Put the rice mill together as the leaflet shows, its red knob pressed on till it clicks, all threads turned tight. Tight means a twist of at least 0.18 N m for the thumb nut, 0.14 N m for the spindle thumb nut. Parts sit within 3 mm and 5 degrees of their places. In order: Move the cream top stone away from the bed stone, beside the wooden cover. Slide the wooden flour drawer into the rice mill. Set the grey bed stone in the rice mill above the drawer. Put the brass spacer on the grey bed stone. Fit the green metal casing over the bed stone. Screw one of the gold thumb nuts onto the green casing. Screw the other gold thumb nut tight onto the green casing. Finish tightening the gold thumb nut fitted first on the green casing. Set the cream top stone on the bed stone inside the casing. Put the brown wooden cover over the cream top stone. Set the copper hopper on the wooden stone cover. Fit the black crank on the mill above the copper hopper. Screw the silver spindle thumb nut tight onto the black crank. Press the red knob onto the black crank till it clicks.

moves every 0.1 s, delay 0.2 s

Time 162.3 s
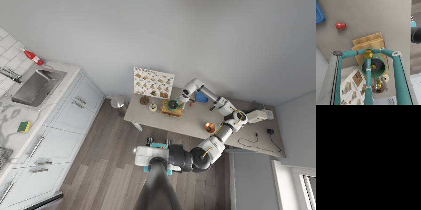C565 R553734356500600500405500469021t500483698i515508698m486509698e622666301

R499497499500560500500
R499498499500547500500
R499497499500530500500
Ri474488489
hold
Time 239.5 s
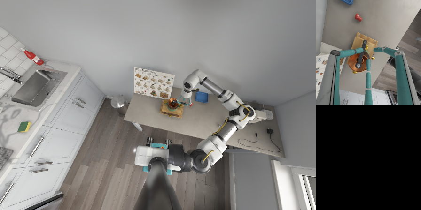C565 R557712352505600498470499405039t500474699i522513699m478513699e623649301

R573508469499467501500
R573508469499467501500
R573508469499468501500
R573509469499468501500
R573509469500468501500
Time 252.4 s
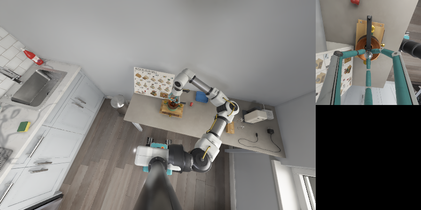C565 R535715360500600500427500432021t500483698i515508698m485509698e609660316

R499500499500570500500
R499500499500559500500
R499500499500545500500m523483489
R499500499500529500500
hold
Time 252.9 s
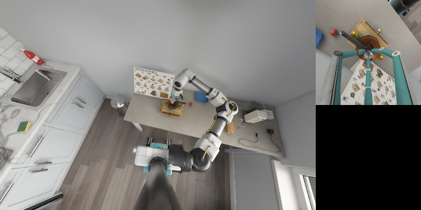C565 R535715360500600500401500511021t500483698i515508698m486508698e609661316

hold
hold
hold
hold
Rt500514496i480490492m518487492
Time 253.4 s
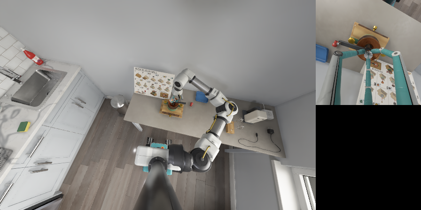C565 R535715360500600500406500535022t500482699i515508699m485509698e609661316

R499499499t500505499i493496498m506496498
R499498499t500499500i501500500m499500500
R499497499500498500500t500499500i501501500m499500500
R499497499500488500500t500498500i501501500m499500500
R499498499500476500500t500498500i501501500m498501500
R499498499500458500500t500496500i503501500m497502500e503495498
R499499499500444500500t500497500
R499498499500433500500i502501500
R498498499500427500500t500499500i501501500m499501500
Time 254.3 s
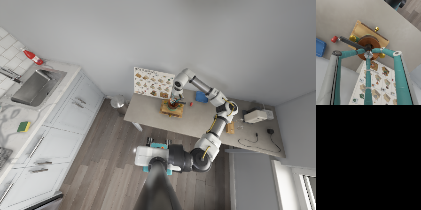C565 R535715360500600500400500509031t500478699i519510699m481511699e609660315

R498499499500424500500t500498500i501502500m498501500
R498499499500422500500m498501501
R499499499501421500500
R499499499501421500500i501500501
R499499499501421500500
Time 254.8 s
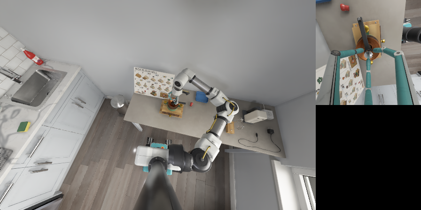C565 R535715360500600500429500430036t500476699i521512699m479512699e609659316

R499499499500421500500
R498499499500422500500t500500501
R498499499500422500500
R498499499500422500500
R499499499500421500500
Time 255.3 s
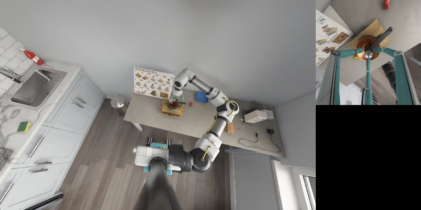C566 R535715360500600500534500406037t500475700i522512700m478512700e609659316

R499499499500421500500
R499499499500421500500
R499499499500421500500e503496498
R499499499500421500500
R499498499500421501500
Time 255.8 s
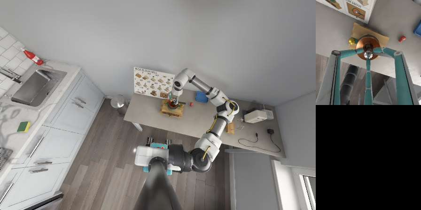C566 R535715360500600500598500482037t500475700i522512700m478512700e609658316

R499498499500421501500
R499499499500422500500
R499499499500422500500
R498499499500422500500
R498499499500422500500
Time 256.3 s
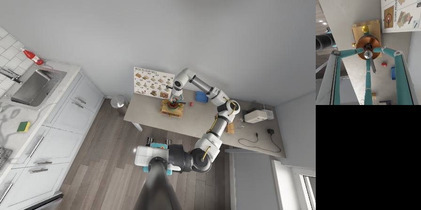C565 R535714360500600500572500569037t500475700i522512700m478512700e609657315

R499499499500424500500
R499499499500428500500t500504500i497498500m502499500
R499499499500439500500t500506500i495497500m507496500
R499499499500453500500t500506500i495497500m509495500
R499499499500471500500t500506500i495497500m504497500
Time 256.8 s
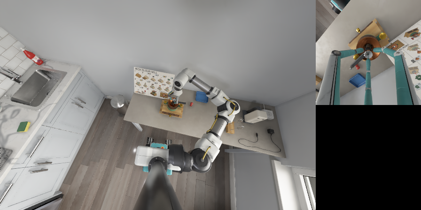C565 R535714360500600500480500598036t500476700i521512700m479512699e609657315

Rt500502499i498499499
R498499499500496500500t500508497i489494496m510495496
R498499499500502500500t500514494i482489492m519491492
R498499499500513500500t500516495i480488492m521490492
R498498499500525500500t500515495e501497499
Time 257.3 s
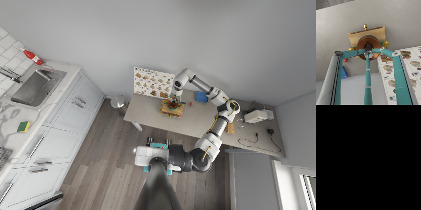C565 R535715360500600500442500581024t500482699i516510700m484508700e610657315

R498498499500542500500
R498498499500556500500
R498498499500567500500
R498498499500573500500
R498498499500576499500t500515495i479488492m520489492
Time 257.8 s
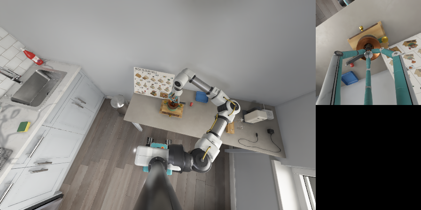C565 R535715360500600500483500599021t500483699i516509699m486508699e609657315

R498498499500578499500t500518494i477487490m523488490
R498498500500578499500t500520493i474485489m525486489
R499498500500579500500t500518494i477487490m523488490
R499498500500579500500t500520493i474485489m526486489
R499498500500579500500t500521492i473485488m527485488
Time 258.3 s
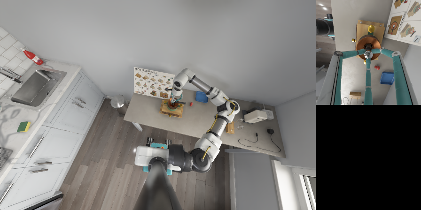C565 R535715360500600500574500567021t500483699i515509699m486508699e609658316

R499498500500578499500e503498498
R499498500500578499500
R499498500500578499500t500520493i473484488
R500498500500579499500
R500498499500579499500
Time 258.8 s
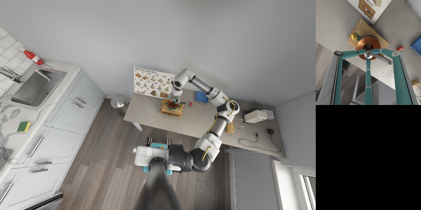C565 R535715360500600500596500470021t500484698i515509699m486508699e609658316

R500498499500579499500
R500497499500579500500
R500497499501578500500
R500497499500578500500
R500498499500578499500
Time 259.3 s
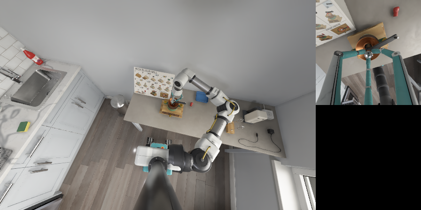C566 R535715360500600500533500406021t500484698i515509699m486508699e609658315

R499498499500579499500
R499497499500579499500
R499497498500579500500
R499497498500578500500
R499497498500576500500t500516495i477486490m524488490e501499499
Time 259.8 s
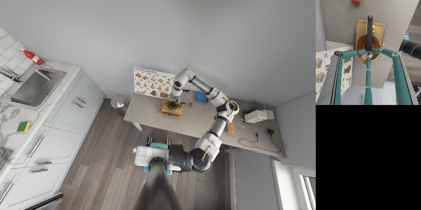C566 R535715360500600500435500424021t500484698i515509699m486508699e609659315

R499497498500571500500t500514496i479488492m521489492
R499497498500560500500t500513496i481489492m520490492
R499497498500547500500m519490492
R499497499500530500500i480489492
Rt500516495i477488491m522488491
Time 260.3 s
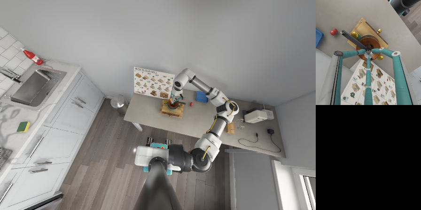C566 R535715360500600500401500517021t500483699i516509699m486509699e610660315

Rt500513496i480489492m519489492
hold
hold
Ri479490492
hold
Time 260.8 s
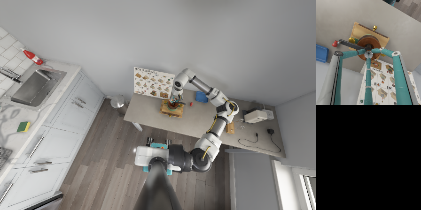C566 R535715360500600500407500536021t500483699i516509699m486509699e609660315

hold
hold
R498496498
hold
hold
Rt500510497i485492494m515492494
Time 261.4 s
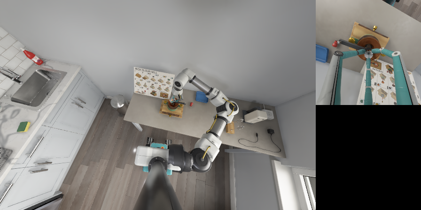C566 R535715360500600500407500536021t500483699i516509699m486509699e609660315

Rt500503499i495497498m505497498
Rt500499500i501500500m500501500
Rt500499500i501501500m499501500
Rt500499500i502501500m499501500
R499499499t500498500i502501500m498501500
Rt500495500i504502500m496502500
Rt500495500m496502500
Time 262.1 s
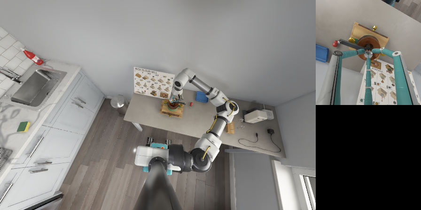C565 R535714360500600500407500536026t500481699i517510699m483510699e609659315

hold
Ri501501500m498501500
hold
R499500499
R499500499500498500500
R499500499500489500500
R499499499500476500500
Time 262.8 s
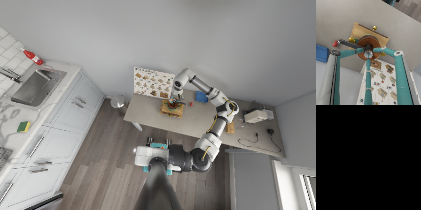C565 R535714360500600500407500536037t500476699i521512700m478513699e609660315

R498499499500458500500
R498499499500444500500
R498499499500433500500
R499499499500427500500
R499498499501423500500
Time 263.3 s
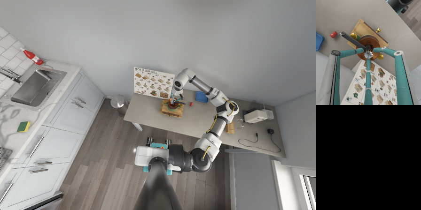C565 R535714360500600500400500501037t500476699i521512700m478513699e609660315

R499498499501422500500
R499499499501421500500
R499499499500421500500
R499499499500421500500e501496499
R498499499500421500500
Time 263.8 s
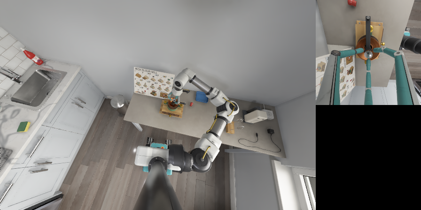C565 R535714360500600500454500411037t500476699i521512700m478513699e609659315

R498499499501422500500
R498499499501422500500
R499499499501421500500
R499499499500421500500
R499499499500421500500
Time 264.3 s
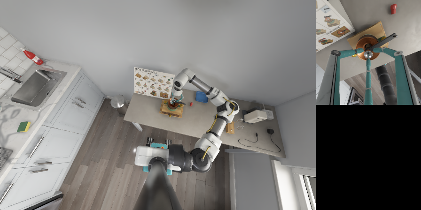C565 R535715360500600500553500415037t500476699i521512700m478513699e609658316

R499499499500421500500
R499498499500421500500
R499498499500421500500
R499498499500422500500
R498499499500422500500
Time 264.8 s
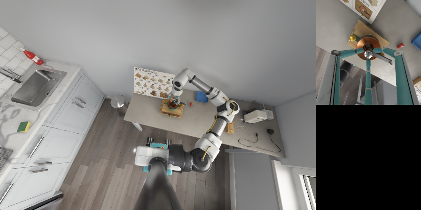C565 R535715360500600500600500503037t500476699i521512700m478513699e609658316

R498499499500422500500
R498499499500421500500
R499499499500421500500e503495498
R499499499500421500500
R499499499500424500500
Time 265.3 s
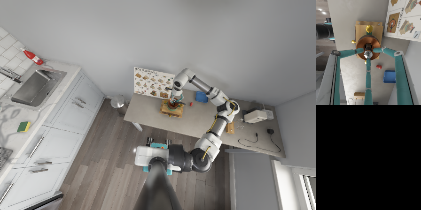C565 R535715360500600500548500588037t500476699i521512700m478513699e609658316

R499499499500428500500t500502500i498498500m502498500
R499499499500440500500t500508500i493496500m507496500
R499499499500453500500t500501500i497498500m502498500
R499499499500471500500t500508498i489494497m511494497
Rt500499500i500499500m503498500
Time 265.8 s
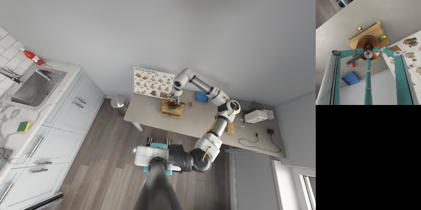C566 R535715360500600500457500591027t500480699i517510700m482510699e610656315

R499499499500496500500t500498501m499501501
R499499499500503500500t500506498i490494496m509496497
R499499498500513500500t500515495i479488492m519489492
R499499499500525500500t500521492i472484487m527485487
R499498499500542500500t500516495i477487491m521487491
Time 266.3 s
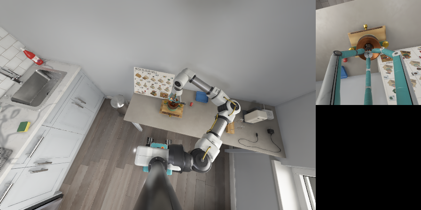C565 R535715360500600500442500582025t500481699i517509699m484509699e610656315

R499498499500556500500t500512497i481490493m517489494
R498498499500567500500t500511497
R498498499500573500500
R498498499500576500500t500512496m517490493
R498498499500578500500
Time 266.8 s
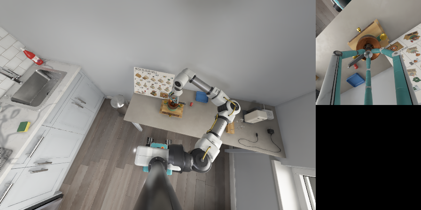C566 R535715360500600500502500600022t500482698i515508699m486508699e610657315

R498498499500578500500
R498498499500578500500e501499499
R498498499500578500500
R498498499500579500500i481491493
R499498499500579500500t500514495i478489491m520488491
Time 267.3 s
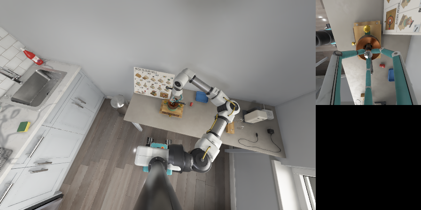C565 R535715360500600500581500559022t500482698i515508699m486508699e609658315

R499498499500579500500t500516495i476487490m523486490
R499498500500579500500t500518493i473486488m525485488
R499498500500578499500t500512497i481491493m517490493
R499498500500578499500
R499498499500578500500t500513496i480489492m519489492
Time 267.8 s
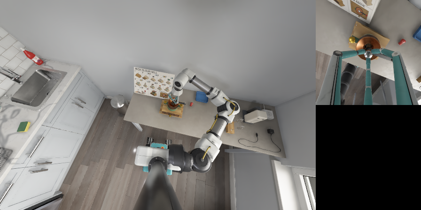C565 R535715360500600500587500451021t500483698i515509699m486508699e609658315

R499498499500579500500t500515495i478488491m522487490
R499498499500579500500t500517494i475486489m525486489e501499499
R499498499500579500500t500515495i477488491m522487490
R499498499500579500500t500512496i480489492m519489492
R499498499500578500500t500511497i481490493m518489493
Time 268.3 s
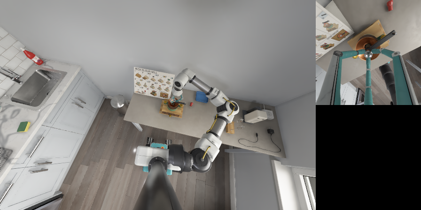C566 R535715360500600500513500401021t500483698i515509699m485508699e609659315

R499498499500578500500
R499498499499578500500
R499498499499578500500
R499498499499576500500
R499498499500572499500
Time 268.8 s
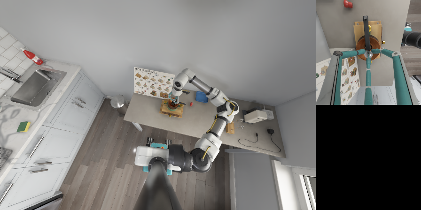C566 R535715360500600500415500447022t500483698i515509699m486509699e609659315

R499498499500560499500
R499498499500547499500
R499498499500530500500
hold
hold
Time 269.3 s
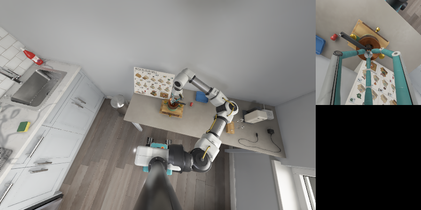C566 R535715360500600500404500527022t500483698i515509699m486509699e609660316

hold
Rt500513496i478490492m519488492
Rt500515495i476489490m521487490
Rt500517494i473487489m524485489
Rt500518493i472486487m525484488
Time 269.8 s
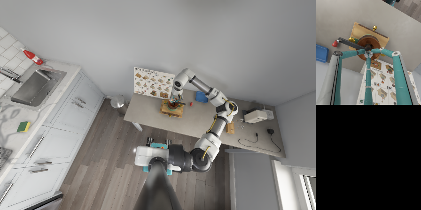C566 R535715360500600500406500535022t500483698i515509699m486509699e609660315

hold
Ri472486488
R499498499
hold
hold
Rt500509497i485493495m513492495
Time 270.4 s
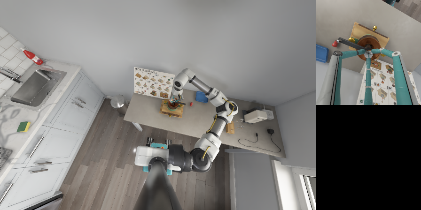C566 R535715360500600500406500535022t500483698i515509699m486509699e609660315

Rt500499500i500500501m500500501
R499499499i501500500m499500500
Rt500499500i501501500m499501500
Rt500498500i501501499m499501499
Rt500497500i502501500m498501500
Rt500497500i502501500m497501500
Rt500499500i503502500m497501500
Rt500499501m497502500
Rt500498501m497501500
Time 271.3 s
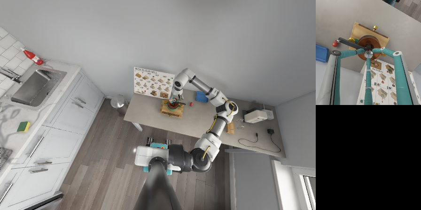C565 R535715360500600500406500535030t500478698i519511699m483511699e609660316

Ri501500500
Rt500498500
R499499499500495500500
R499499499500486500500
R499499499500471500500
R498499499500456500500e503496498
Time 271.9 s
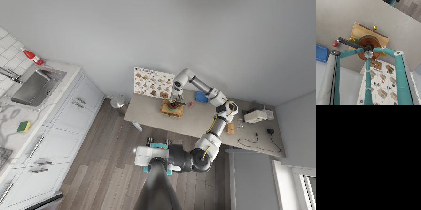C565 R535715360500600500406500533036t500475699i521512699m479512699e609660316

R498499499500444500500
R498499499500436500500
R499499499501431500500
R499499499501429500500
R499499499501428500500
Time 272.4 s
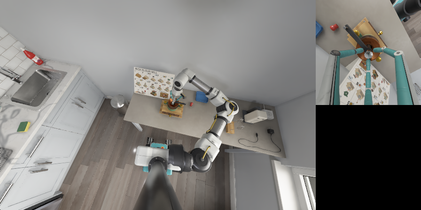C565 R535715360500600500404500472037t500475699i521512699m479512699e609659316

R499499499500428500500
R499499499500428500500
R499499499500428500500
R499499499500428500500
R498499499500428500500
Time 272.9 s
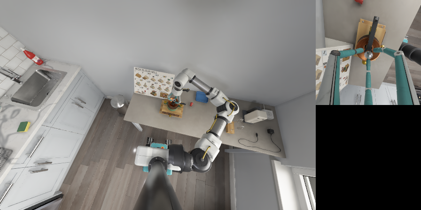C566 R535715360500600500467500405037t500475699i521512699m479512699e609659315

R498499499500428500500
R498499499501428500500
R499499499501427500500
R499498499501427500500e504496497
R499498499500429500500
